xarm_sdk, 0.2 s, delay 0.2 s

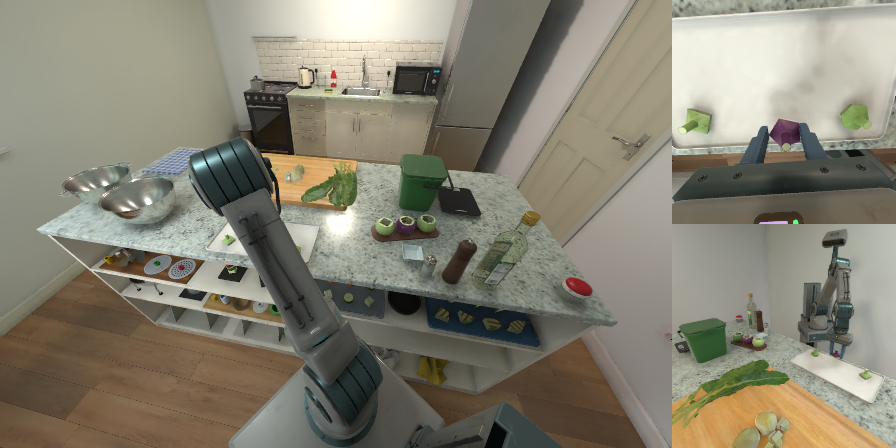R 581 -116 59, -1 0 -100, -79 -61 1, 44. Base. Head -45 42. Camera -16 92 638, 53 -52 -67, -70 -71 0
arm.set_servo_cartesian([581.0, -116.4, 58.9, 179.7, 0.2, -52.3])
arm.set_gripper_position(337)
base.move(0.0, 0.0, 0.0)
head.move(-44.6, 41.8)

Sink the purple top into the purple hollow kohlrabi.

arm.set_servo_cartesian([521.3, -203.8, 80.3, 179.7, 0.2, -56.4])
arm.set_gripper_position(335)
